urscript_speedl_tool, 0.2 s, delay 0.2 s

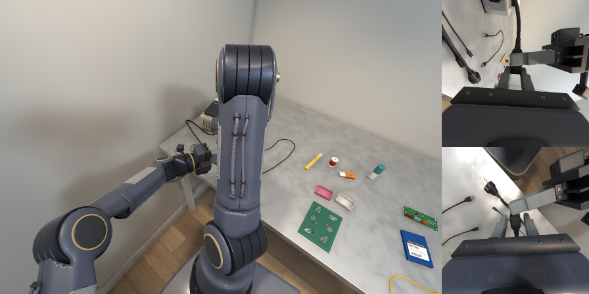R 14 570 502, -11 96 -26, -97 -16 -19, 36. L 16 567 472, 88 17 44, 14 -99 10, 22. Camera 722, 0 75 66, 100 0 0

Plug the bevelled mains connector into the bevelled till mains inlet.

speedl(in_tool([-0.002, 0.001, 0.000, 0.00, 0.00, 0.00]), a=5) # right
rq_move(255) # right
speedl(in_tool([0.000, 0.000, 0.000, 0.00, 0.00, 0.00]), a=5) # left
rq_move(254) # left
